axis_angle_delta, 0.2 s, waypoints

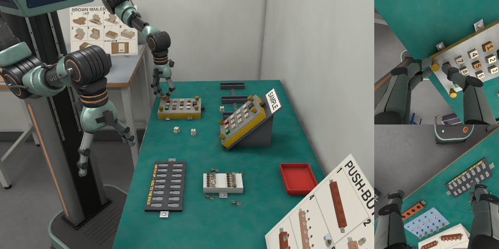R 476 -204 202, 0 0 -100, 0 100 0, 126, tips 0 -75 146, 12 74 147, -12 74 147. L 187 330 55, 0 0 -100, 100 4 0, 19, tips 0 19 146, 12 -18 147, -12 -17 147. Base. Camera 1030 -571 679, -53 66 -54, 80 61 -4

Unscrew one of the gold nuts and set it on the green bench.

right position: 0.0 0.0 0.0; rotation: 0.43 -0.90 0.04 0.1
left position: -0.1 0.0 -0.1; rotation: -0.49 0.87 0.00 0.1; gripper: 1.9; thumb: 0.0 0.0 0.0; index: 0.0 0.0 0.0; middle: 0.0 0.1 0.0
base: 0.0 0.0 0.0
